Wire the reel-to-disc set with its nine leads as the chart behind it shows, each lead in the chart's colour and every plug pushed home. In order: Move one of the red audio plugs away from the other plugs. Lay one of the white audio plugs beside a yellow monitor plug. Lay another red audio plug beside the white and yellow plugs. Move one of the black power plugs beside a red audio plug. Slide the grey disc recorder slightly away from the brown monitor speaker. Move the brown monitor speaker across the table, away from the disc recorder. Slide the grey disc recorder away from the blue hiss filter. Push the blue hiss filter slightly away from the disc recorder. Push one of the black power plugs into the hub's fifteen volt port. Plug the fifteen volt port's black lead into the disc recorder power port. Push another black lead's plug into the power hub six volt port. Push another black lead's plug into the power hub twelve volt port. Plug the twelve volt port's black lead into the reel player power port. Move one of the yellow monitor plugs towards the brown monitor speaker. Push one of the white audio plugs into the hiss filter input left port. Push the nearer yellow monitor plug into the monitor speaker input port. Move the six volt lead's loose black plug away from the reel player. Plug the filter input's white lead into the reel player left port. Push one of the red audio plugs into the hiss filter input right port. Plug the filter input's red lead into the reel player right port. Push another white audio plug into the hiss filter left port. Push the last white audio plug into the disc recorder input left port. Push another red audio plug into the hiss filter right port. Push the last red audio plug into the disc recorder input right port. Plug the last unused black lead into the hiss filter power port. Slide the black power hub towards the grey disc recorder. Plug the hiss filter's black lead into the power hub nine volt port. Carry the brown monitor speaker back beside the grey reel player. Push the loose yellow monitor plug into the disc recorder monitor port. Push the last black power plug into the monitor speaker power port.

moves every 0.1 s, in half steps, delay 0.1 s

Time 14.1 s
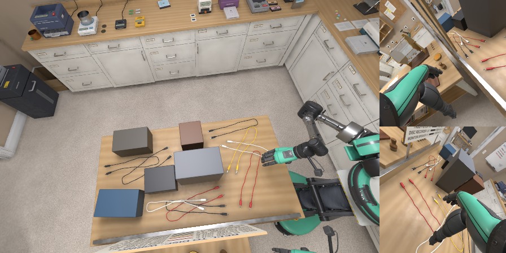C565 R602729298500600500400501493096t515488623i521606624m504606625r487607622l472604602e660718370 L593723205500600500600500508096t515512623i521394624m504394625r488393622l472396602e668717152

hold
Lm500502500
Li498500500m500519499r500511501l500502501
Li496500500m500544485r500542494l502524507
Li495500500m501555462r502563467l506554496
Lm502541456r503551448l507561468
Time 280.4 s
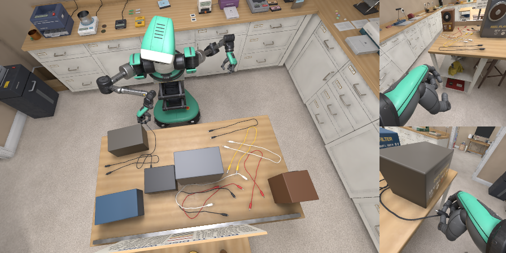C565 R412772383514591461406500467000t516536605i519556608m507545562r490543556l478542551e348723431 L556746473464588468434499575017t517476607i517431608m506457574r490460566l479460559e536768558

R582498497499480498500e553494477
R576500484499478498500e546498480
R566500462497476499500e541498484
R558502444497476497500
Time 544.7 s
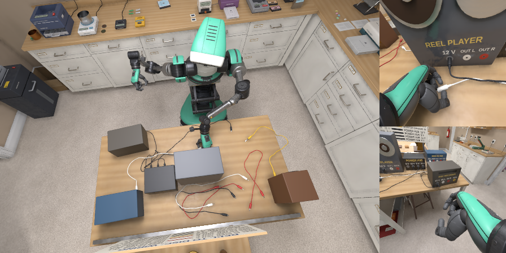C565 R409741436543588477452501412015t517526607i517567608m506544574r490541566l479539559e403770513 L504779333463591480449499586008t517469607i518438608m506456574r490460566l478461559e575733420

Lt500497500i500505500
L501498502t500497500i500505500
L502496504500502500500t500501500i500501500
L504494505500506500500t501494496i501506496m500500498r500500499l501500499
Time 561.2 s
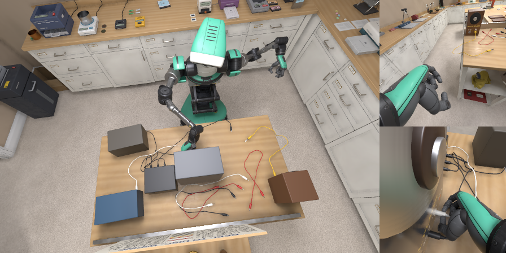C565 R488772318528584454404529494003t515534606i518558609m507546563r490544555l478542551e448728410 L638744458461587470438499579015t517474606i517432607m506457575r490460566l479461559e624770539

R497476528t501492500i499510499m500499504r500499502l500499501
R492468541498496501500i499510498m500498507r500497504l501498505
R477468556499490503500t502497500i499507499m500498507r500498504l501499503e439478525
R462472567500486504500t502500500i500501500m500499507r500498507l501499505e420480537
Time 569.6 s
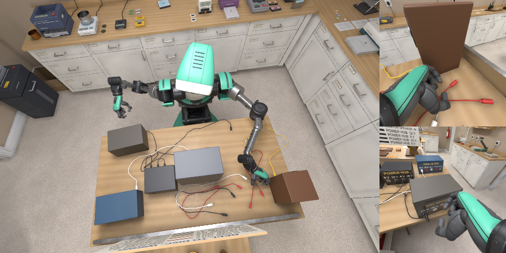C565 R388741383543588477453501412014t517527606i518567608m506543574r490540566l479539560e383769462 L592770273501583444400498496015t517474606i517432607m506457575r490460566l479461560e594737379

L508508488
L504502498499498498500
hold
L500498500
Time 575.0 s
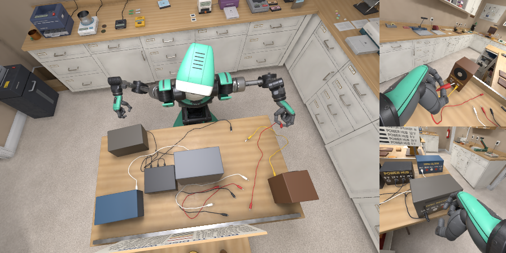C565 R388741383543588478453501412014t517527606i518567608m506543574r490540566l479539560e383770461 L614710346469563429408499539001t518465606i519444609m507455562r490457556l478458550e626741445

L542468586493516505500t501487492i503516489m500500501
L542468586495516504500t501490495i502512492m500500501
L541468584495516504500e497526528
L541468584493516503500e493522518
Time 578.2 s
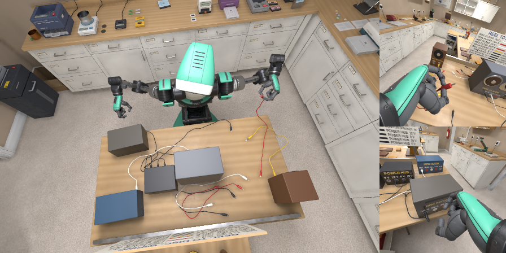C565 R388741383543588477453500412014t517527606i518567608m506543574r490540566l479539560e383769462 L590704383435563457444498583002t518466607i524445608m507454563r490456556l478458551e622750462

L407526493504518494500t504483490i499516488e505492482
L412524493503518497500t504481488i500518486
L430518496502514499500t504479486i503519485
L453510497502510499500t504477484i505520484
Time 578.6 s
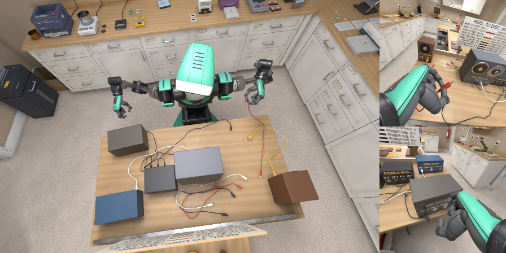C565 R388741383543588477453500412014t517527606i518567608m506543574r490540566l479539560e383770462 L569710382433566467455498589001t520466606i519445608m507454563r490456556l477458551e623748458

L478506499t504476484i505521483
Lt503480487i504518486m500500499l501499499
Lt502484491i504515490m500500498r500500498
L500498500t501489494i502511493l500499499
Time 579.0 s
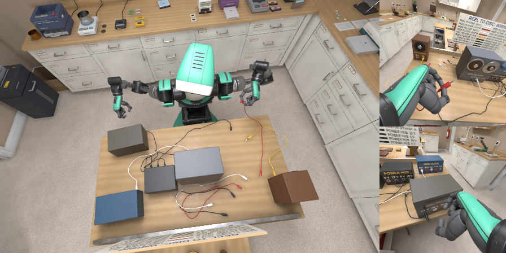C565 R388741383543588478453501412014t517527606i518567608m506543574r490540566l479539560e383770462 L566711382432567470457498590001t520465606i519445608m507454562r490456556l478458551e624747457

Li502510494r500500499
Lt501490494m500500501
Li499511492r500500501l501501501
hold
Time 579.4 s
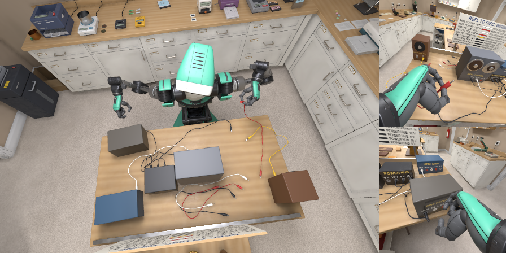C565 R388741383543588477453501412014t517527606i518567608m506543574r490540566l479539560e383770462 L566711382432567469457498590001t520466606i519444608m507454561r490456555l477457550e624747457

hold
Li497512491
hold
hold
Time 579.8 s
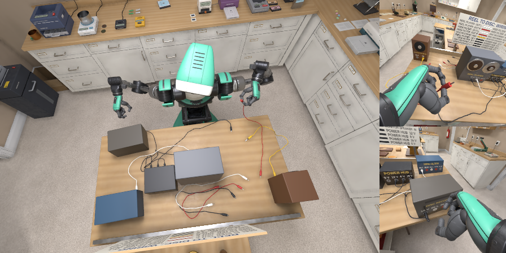C565 R388741383543588477453501412014t517527606i518567608m506543574r490540566l479539560e383770462 L566711382432567469457498590001t520466606i522444608m507454562r490456556l478458551e624747457

Li500511493
hold
hold
hold
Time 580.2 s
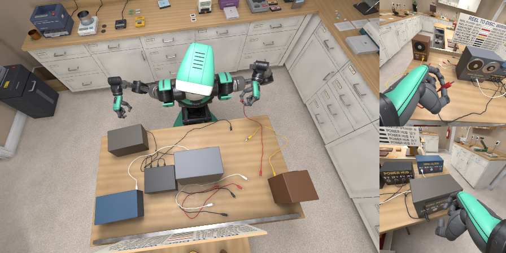C565 R388741383543588477453501412014t517527606i518567608m506543574r490540566l479539560e383770462 L566711382432567469457498590001t520466606i522444608m507454562r490456556l478458551e624747457

hold
hold
L513490499498500501500
L527478497497500503500
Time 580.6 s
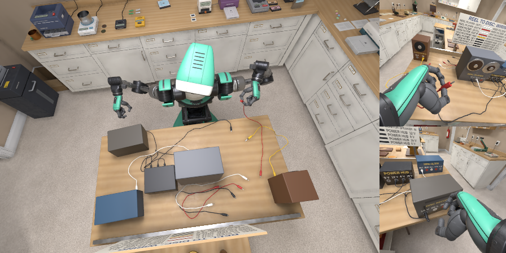C565 R388741383543588477453501412014t517527606i518567608m506543574r490540566l479539560e383770462 L566711382432567469457498590001t520466606i523444608m507454562r490456556l478458551e624747457

L546460495496498506500
L563446494497498508500
L571438493495498509500
L575436491494496511500t502487493i499514490
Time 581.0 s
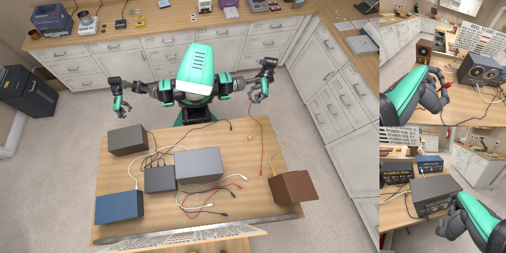C565 R388741383543588477453500412014t517527606i518567608m506543574r490540566l479539560e383770462 L577701380429563467457498590001t520466606i523444608m507454562r490456556l478458551e624746456

L575436491494496511500t502484491i500516488
L575436491496498511500t502482490i501518487
L568432490495498509500t503480487i504519486
L560428487494498507500t502477486i505520485
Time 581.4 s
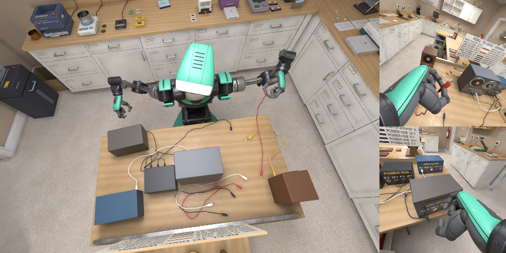C565 R388741383543588477453500412014t517527606i518567608m506543574r490540566l479539560e383770462 L595686378425555464455498589001t521466606i519445608m507454562r490456556l478458551e625740448

L542418482494498507500t502476485i505521484
L525412478496498506500e490436432
L503420477497498503500t502477484e485436441
L483436481e484448459
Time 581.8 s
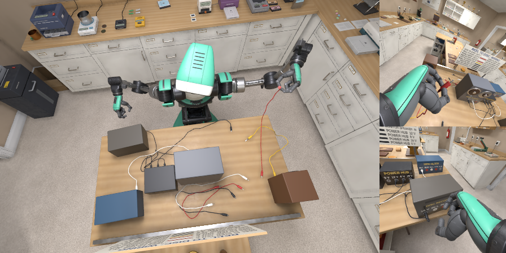C565 R388741383543588477453500412014t517527606i518567608m506543574r490540566l479539560e383770462 L601669374423551462455498589001t521465606i519444608m507454562r490456556l478458551e624728434

L454468490499498503500
L429494498t502479485i505520484
L412514504t501483489i504517488r500500499l500499499
L407522506t500485491i503515490
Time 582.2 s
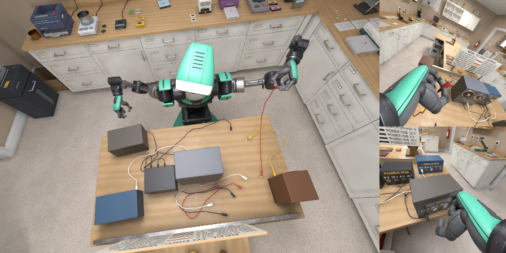C565 R388741383543588477453501412014t517527606i518567608m506543574r490540566l479539560e383770462 L588666373423550461454498589001t521465606i519444608m507454562r490456556l478458550e623725432

L407524506t501483489i504517488
L413522505t501480487i505519486l501501501
L430518505t501478485i505521483r500500501
L454512505t501477484i505522482
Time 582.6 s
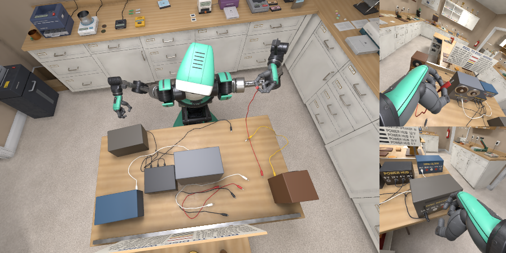C565 R388741383543588477453501412014t517527606i518567608m506543574r490540566l479539560e383770462 L571671374423550461454498589001t521465606i519444608m507454562r490457555l478458550e623726432

L479504503t501479486i505521484
L494500501t500483489i504517487r500500499l500499499
L500500500t500487492i503514491m500500499r500499498
Lt499490494i502511493
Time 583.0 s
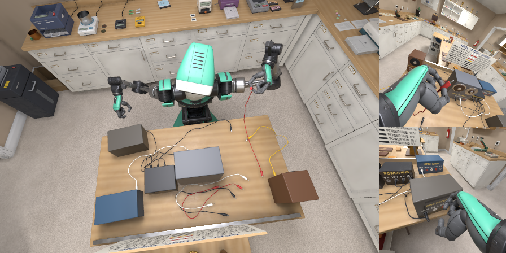C565 R388741383543588477453501412014t517527606i518567608m506543574r490540566l479539560e383770462 L567672374423550461454498589001t521465606i519444608m507454562r490457555l478458550e623726431

Lr499500500
Lm500500501r500501501l500500501
hold
hold
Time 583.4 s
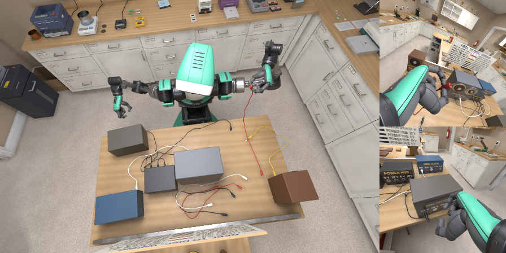C565 R388741383543588477453501412014t517527606i518567608m506543574r490540566l479539560e383770462 L567672374423550461454498589001t518466606i525445608m507454562r490457555l477458550e623726432

hold
Lt502489494i496511492
hold
hold
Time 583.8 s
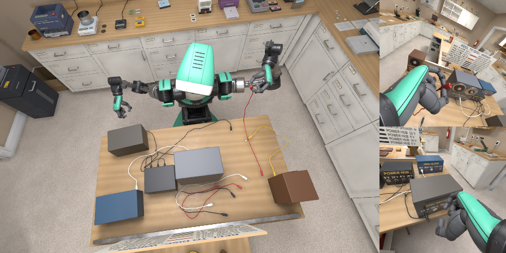C565 R388741383543588477453501412014t517527606i518567608m506543574r490540566l479539560e383770462 L567672374423550461454498589001t518466606i523445608m507454562r490457556l477458551e623726432

hold
hold
hold
hold
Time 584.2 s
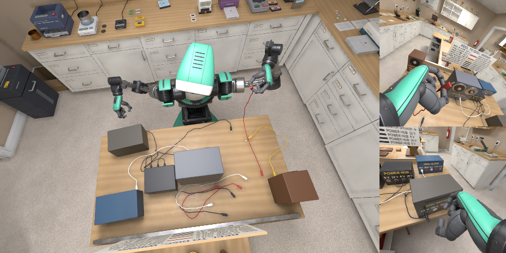C565 R388741383543588477453501412014t517527606i518567608m506543574r490540566l479539560e383770462 L567672374423550461454498589001t518466606i522444608m507454562r490457556l477458551e623726432

Lt503489494l501501500
hold
hold
hold
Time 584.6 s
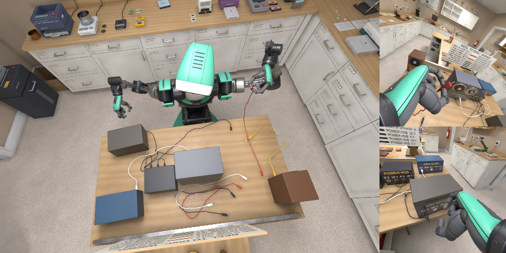C565 R388741383543588477453501412014t517527606i518567608m506543574r490540566l479539560e383770462 L567672374423550461454498589001t519466606i522444608m507454562r490457556l478458551e623726432

L496504486499502498500
L494510467501502497500
L490520443503504497500e498498490
L486528423502504495500
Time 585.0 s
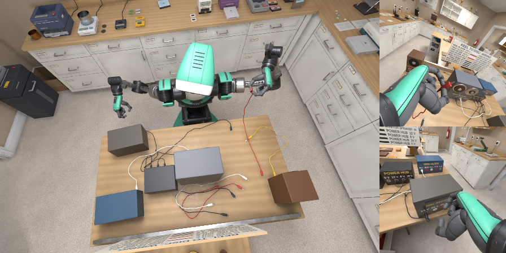C565 R388741383543588477453500412014t517527606i518567608m506543574r490540566l479539560e383770462 L566673369423551462455498589001t519466606i522444608m507454562r490457556l478458550e623726431

L484532413501504493500t502488494i499513492
L483532407504504494500t503485492i500515490
L485532406504506494500t503483490i501517488
L483532407501506493500t503481488i503518486
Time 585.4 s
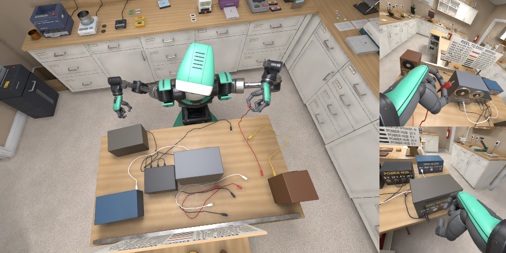C565 R388741383543588477453500412014t517527606i518567608m506543574r490540566l479539560e383770462 L563681348424557467459498591001t520466606i519445608m507454562r490457556l478458550e621725422

L484534409501504493500t502478486i504519485
L482534414502504495500t502476484i505521484e486494463
L478544431503506492500
L471554454502508490500
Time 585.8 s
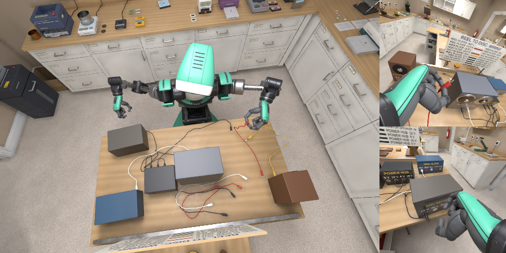C565 R388741383543588477453501412014t517527606i518567608m506543574r490540566l479539560e383770462 L559689331426561472463498593001t521465606i519445608m507454562r490457556l478458550e618724414

L463568481504510489500t502478486i505520485
L456578504504512489500t501482489i504517488m500500499r500499499l500499500
L453582516503514488500t500487492i503513491l500499499
L452584519503514486500t500490494i502510493
